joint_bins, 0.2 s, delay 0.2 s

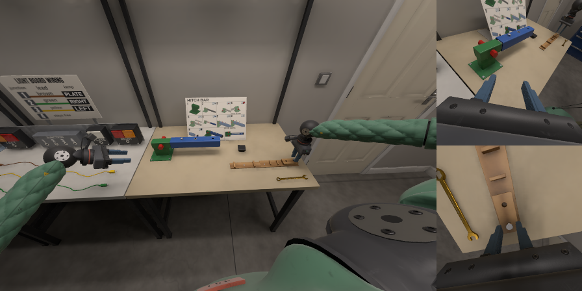R joints 45 95 -71 110 -96 64 -54, 515 -691 49, 0 0 -100, 94 -34 0, 28. L joints 33 47 -32 110 -86 61 -40, 751 181 181, 23 -82 -53, -96 -27 0, 55. Torso joints 710. Camera 137 -35 677, 69 -29 -66, -39 -92 0

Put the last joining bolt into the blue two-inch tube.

128 128 128 128 128 128 128 66 128 128 128 128 128 128 128 127 128
